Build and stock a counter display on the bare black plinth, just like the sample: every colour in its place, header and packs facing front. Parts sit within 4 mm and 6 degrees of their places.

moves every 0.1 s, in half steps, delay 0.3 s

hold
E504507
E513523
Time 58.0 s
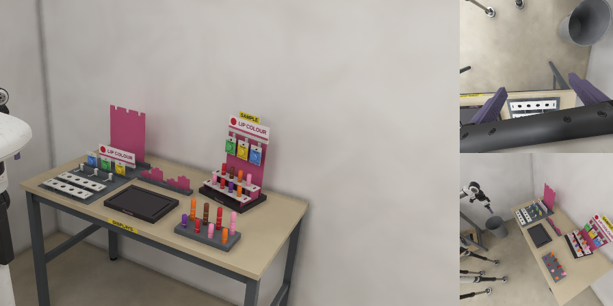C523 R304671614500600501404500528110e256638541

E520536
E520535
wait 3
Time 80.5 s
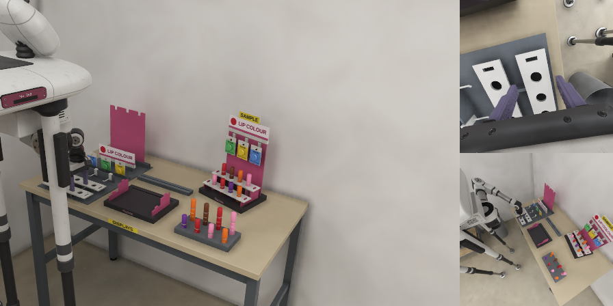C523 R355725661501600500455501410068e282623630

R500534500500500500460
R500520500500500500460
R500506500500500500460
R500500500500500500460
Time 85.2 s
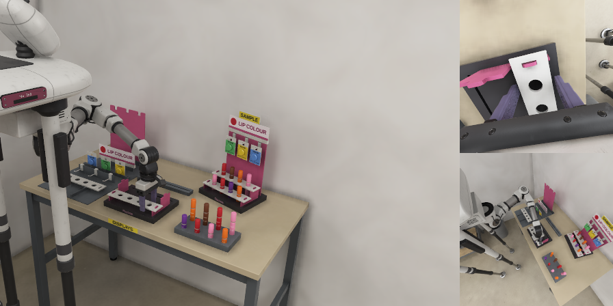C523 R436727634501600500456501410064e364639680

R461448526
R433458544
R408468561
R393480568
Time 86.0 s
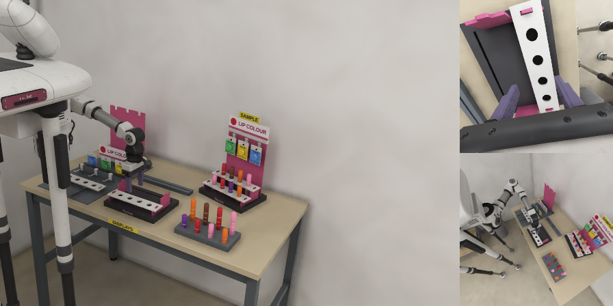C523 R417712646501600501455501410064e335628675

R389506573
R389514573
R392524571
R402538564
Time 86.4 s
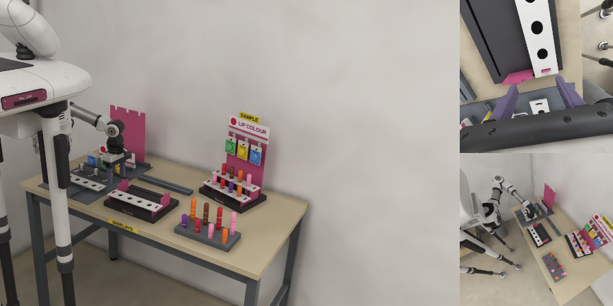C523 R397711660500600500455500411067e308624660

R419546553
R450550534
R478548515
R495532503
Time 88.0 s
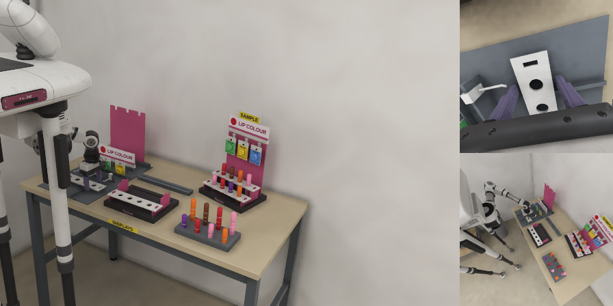C523 R365733681500600501455501410067e290635646

R500496500500500500490
R502476499500500500490
R511454495
R537436484
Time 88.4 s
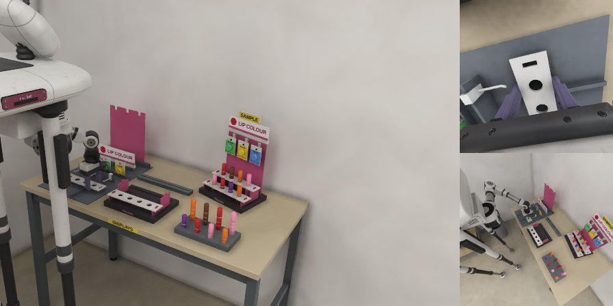C523 R365733681500600501455501410053e291635646

R565428473
R589430463
R602440458
R609452455
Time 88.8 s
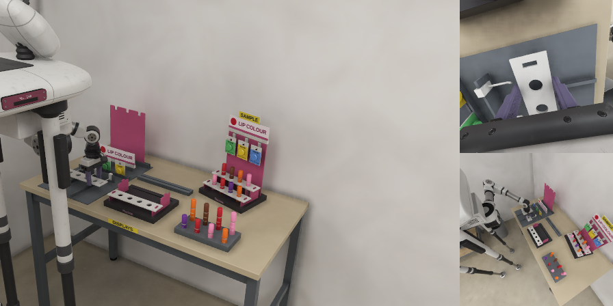C523 R366727680500600501456501410053e291630646

R613464453
R616474451
R618482450
R618488450
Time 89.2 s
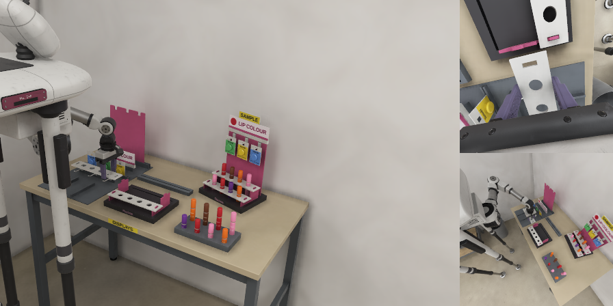C523 R385713672500600501456501410053e304624657

R618490450
R618490450
R616492451
R601504457
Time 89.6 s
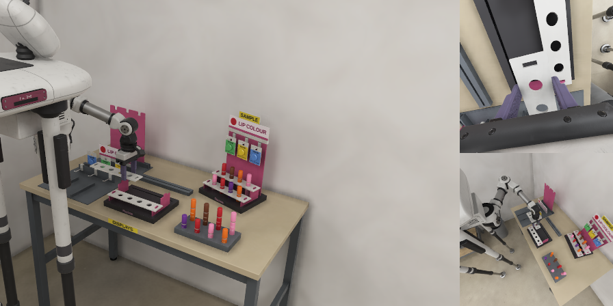C523 R410708662500600501456501410053e327624671

R580518467
R547532481
R521538492
R505528497
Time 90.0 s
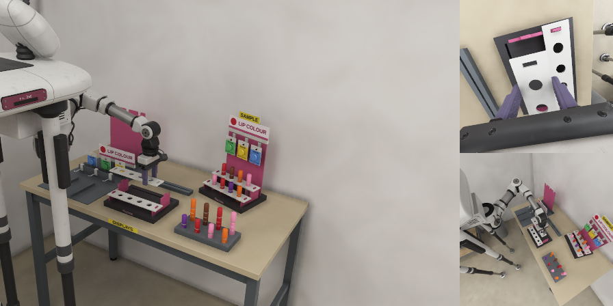C523 R434706651500600501456501410053e354625678

hold
hold
hold
R498504501
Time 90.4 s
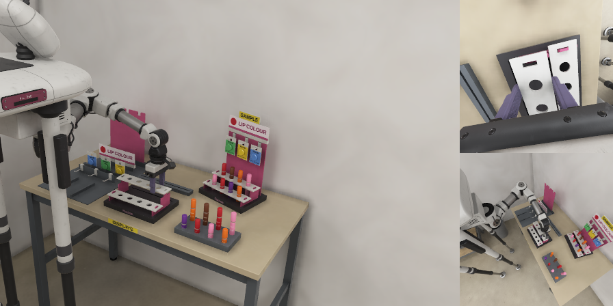C523 R443713648500600501456501410053e362629679

R500510500
R500516500
R500518500498500501500
R500516500
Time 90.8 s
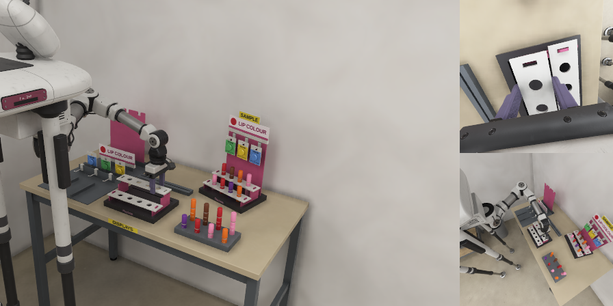C523 R443714648500600501456501410053e362630679

R500512500
R500508500501500502500
hold
hold
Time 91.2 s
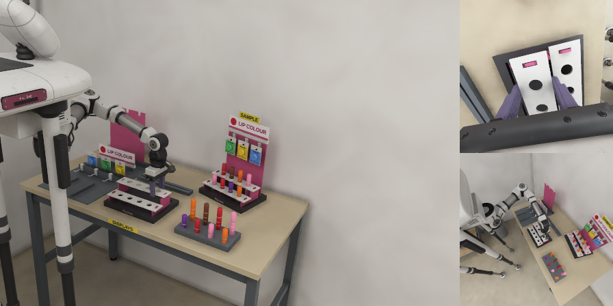C523 R443718648500600500456500410053e362632679

hold
R500500500500500500511
hold
hold
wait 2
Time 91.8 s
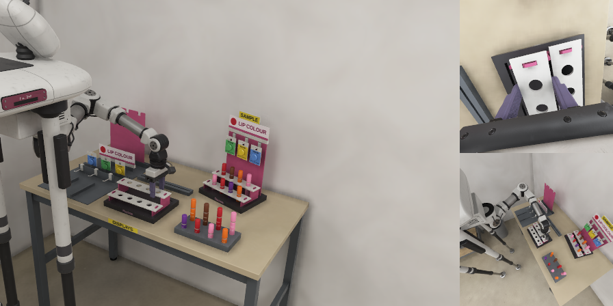C523 R443718648499600500456500410053e363632679

hold
R500486500e494500501
R500464500
R506450495500500500497
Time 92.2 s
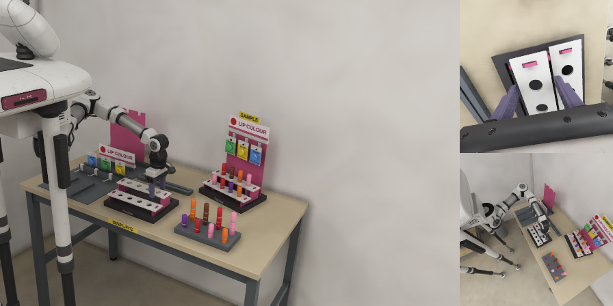C523 R443718648499600500456500410064e363632679

R522446487
R549450473
R577460457500500500493
R597468443500500500488
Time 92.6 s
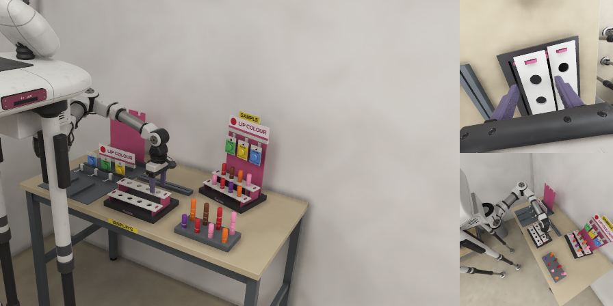C523 R444711647500600500456500410064e362630679

R605474437
R607478436500500500495
R607482436
R608482435501500497495
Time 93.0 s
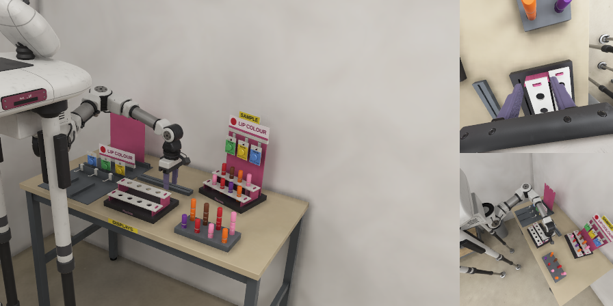C523 R461702637499600500455500410049e378627676

R608484435
R609488437
R609490437
R599500442500500500497
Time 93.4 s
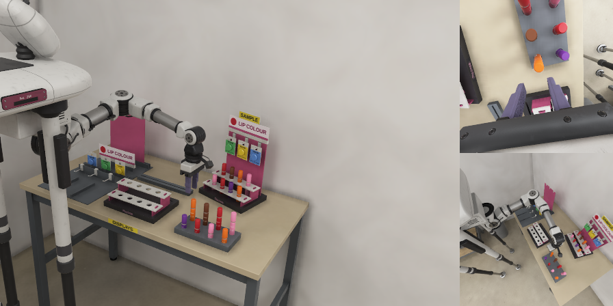C523 R481699626499600500456500410039e402627668

R582512453
R558528469501500497500
R530538485
R510536497
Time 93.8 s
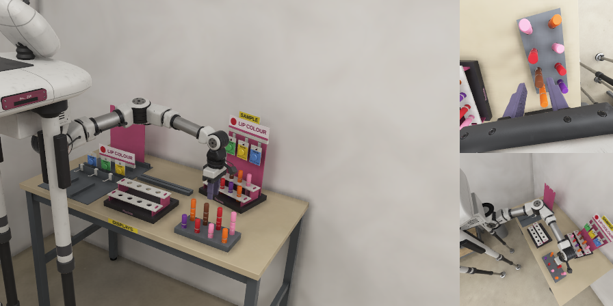C523 R505697611499600500456499410036e423629653

hold
R501504502
R500500500
hold
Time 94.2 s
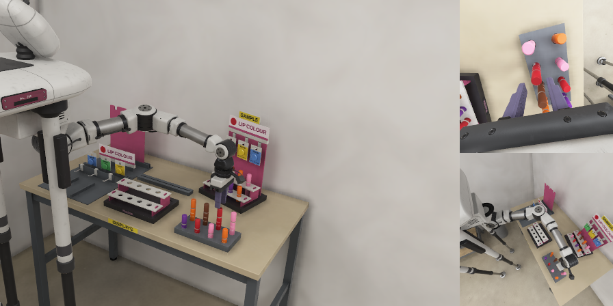C523 R511704608500600500456500410036e430634647

R500512500
R500530500
R500540500
R500538500
R500528500500500500464
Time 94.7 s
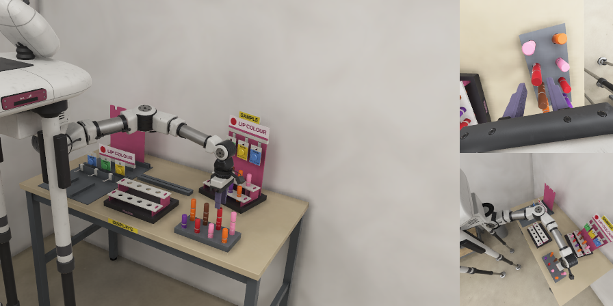C523 R511704608500600500456501410036e429634647

hold
hold
hold
hold
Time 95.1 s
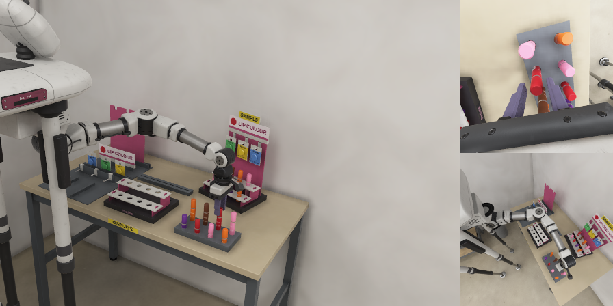C523 R511712608500600500456500410036e430638647

hold
R500486500
R500462500
R498430501
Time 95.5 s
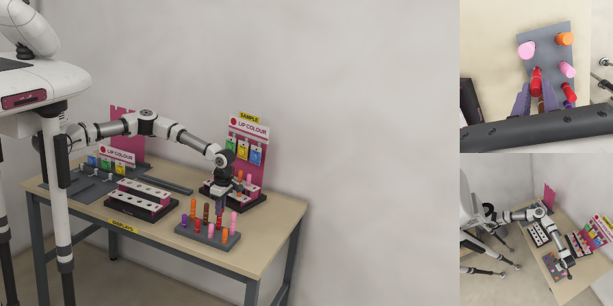C523 R511712608500600500456500410020e430638647

R495402503
R482386509
R463384520
R438404533
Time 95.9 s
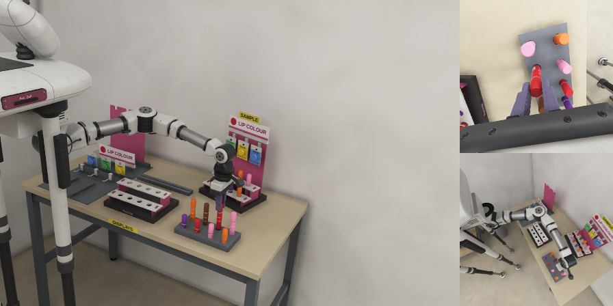C523 R511705608500600500456501410020e429634647

R413434545
R393462555
R384480559
R382492563
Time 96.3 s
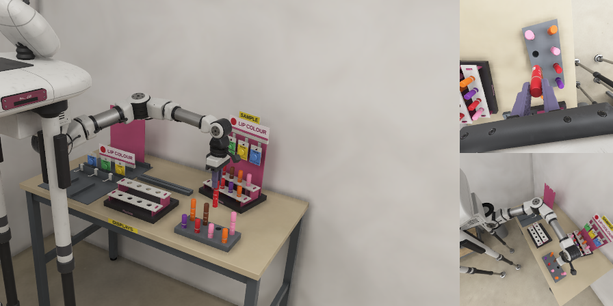C523 R503682612501600501456501410020e422622652

R380498564
R380502564
R381506566
R383508565
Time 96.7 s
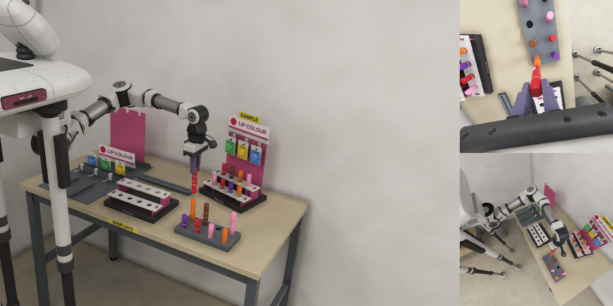C523 R480676624501600501456501410020e400616666

R383508565
R383510567e361518513
R384512568
R384514568
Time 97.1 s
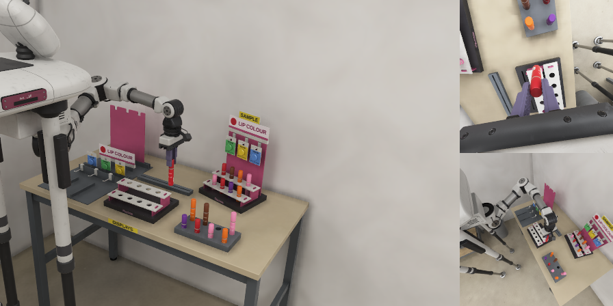C523 R456677637501600501456501410020e373615674

R384514568
R393520564
R406530558
R434540542
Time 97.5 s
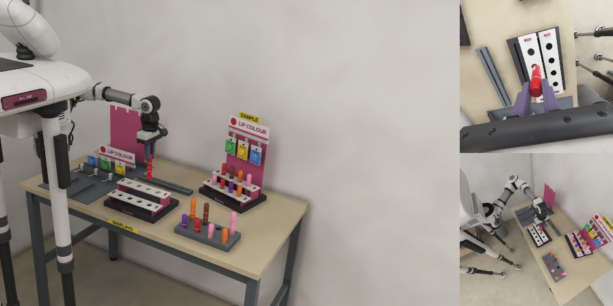C523 R431679651501600501456501410020e344619675

R464546522
R488538508
hold
hold
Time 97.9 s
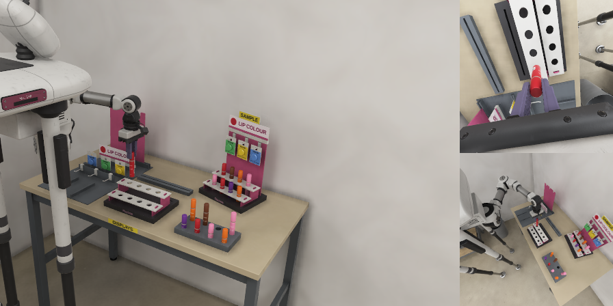C523 R412685663500600501456501410020e321625669

hold
hold
R500506500
R499512498
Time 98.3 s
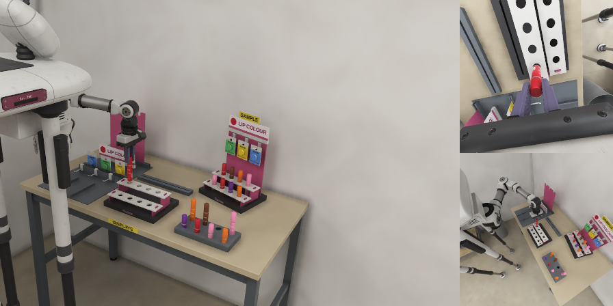C523 R410690664500600501456501410020e320627669

R499516498
R500520500
R500534500
R500548500
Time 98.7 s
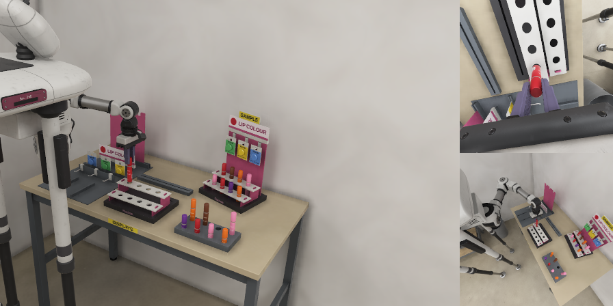C523 R410692664500600501456501410020e320628669

R500556500
R500554500499500498500
R500542500
R500526500
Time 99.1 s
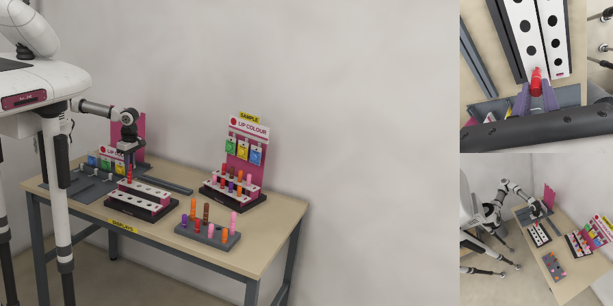C523 R410700664500600501456501410020e320631670

R500510500
hold
hold
R500500500
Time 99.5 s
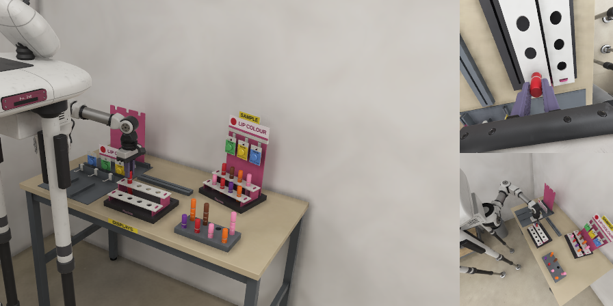C523 R410707664501600500456501410020e321635670

R500500500500500500512
hold
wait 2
R500496500
R500476500e499494498
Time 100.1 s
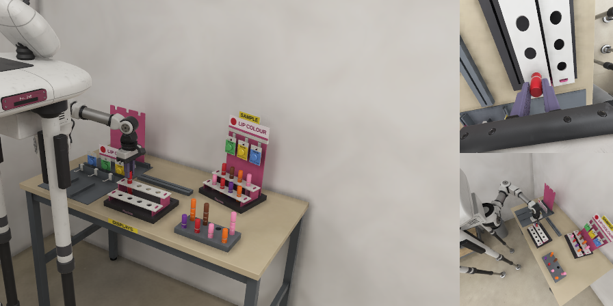C523 R410708664501600500456501410028e320636670

R502452499e501484497
R514444493
R533448481
R566464463
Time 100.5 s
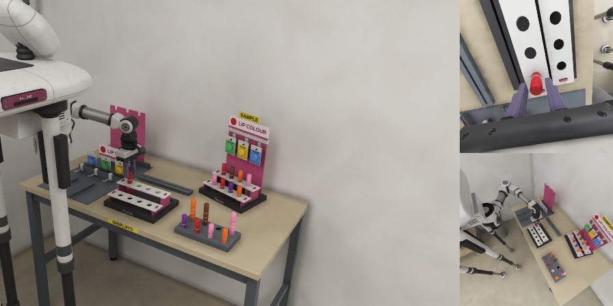C523 R410707664501600500456501410032e320635670

R594478447499500503503
R611488436
R617492433500500500500
R617496433
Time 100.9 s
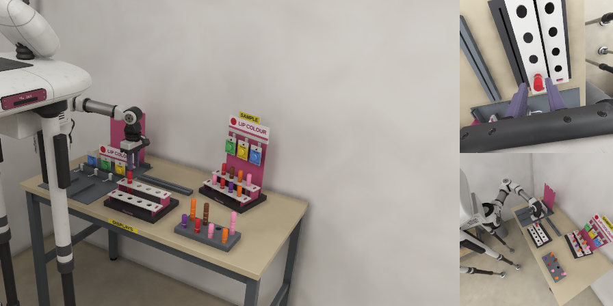C523 R417695660501600500456501410032e328630673

R618498432
R619500434
R619502434
R617504433
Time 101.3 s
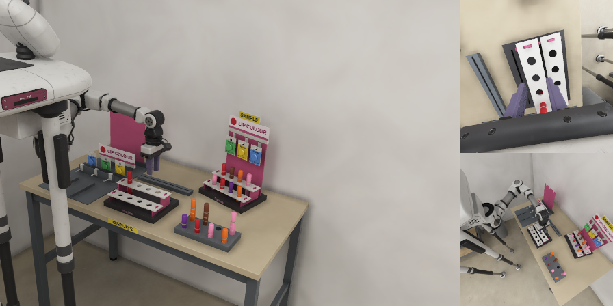C523 R441693646500600500456500410035e357628678

R618506432
R619508434
R616512436
R605520441
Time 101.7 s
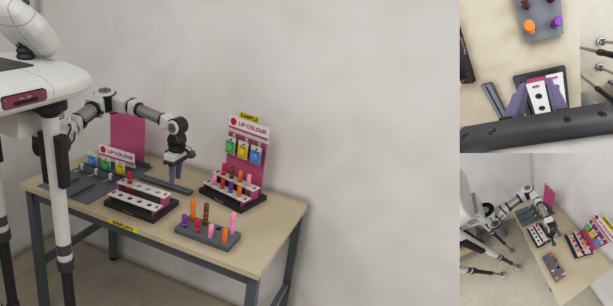C523 R463693634500600500456500410035e386628674

R588530452
R555542471
R523544488
R504530500
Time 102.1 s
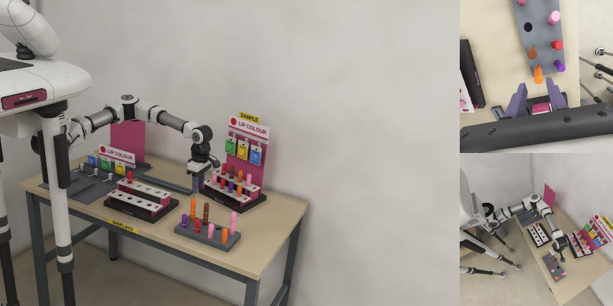C523 R490696619500600500456500410035e411630663

R501512502
hold
hold
R501520502
